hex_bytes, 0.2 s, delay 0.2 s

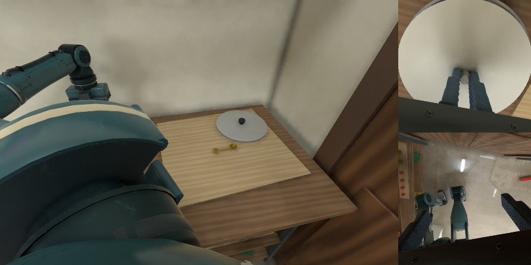R 390 230 -106, 0 100 0, 57 0 -82, 110. L -351 369 508, 0 100 -8, 98 1 19, 15. Base. Head 55 40. Camera 482, 0 65 76, 100 0 0

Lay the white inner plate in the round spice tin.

800800800800800800000804806839800800800FFF800800800800800
